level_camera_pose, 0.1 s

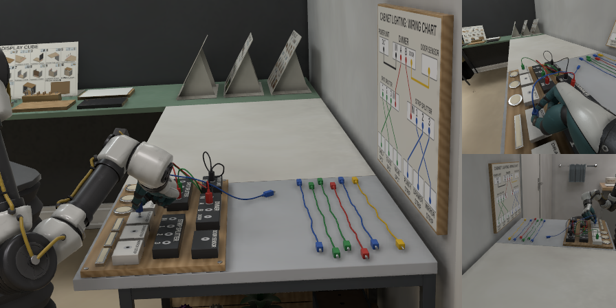R -228 473 1417, -54 74 40, 56 -3 82, 2, tips 16 34 124, 16 58 126, 7 44 65, -10 43 57, -22 42 52. Base. Camera 1363, -1 25 97, 100 6 0
R443618604446574540556497582002t500500500i500500500m500500500r500500500l500500500 B500500500

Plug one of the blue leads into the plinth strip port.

R443619604446574540556497582000t501506498i501493498l501500500
